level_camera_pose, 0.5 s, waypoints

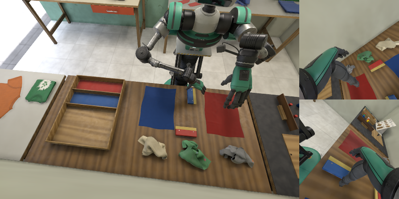R 352 861 557, 0 100 1, 100 0 -10, 96, tips 15 -12 123, 21 106 124, 4 106 125, -13 107 122, -28 104 102. L 338 507 302, 0 100 0, 12 0 99, 96, tips 15 12 123, 21 -106 124, 4 -106 125, -13 -107 122, -28 -104 102. Base. Camera 962, 1 88 48, 100 -1 0
R588715389500600501600500490096t500500500i500500500m500500500r500500500l500500500 L584627326500600500512500599096t500500500i500500500m500500500r500500500l500500500 B500500500

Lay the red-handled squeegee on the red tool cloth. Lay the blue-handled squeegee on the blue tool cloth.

R588715389500600501599500490096 L583632325500600500512500599094t500495501i500505501m500504500r500505500l500503502
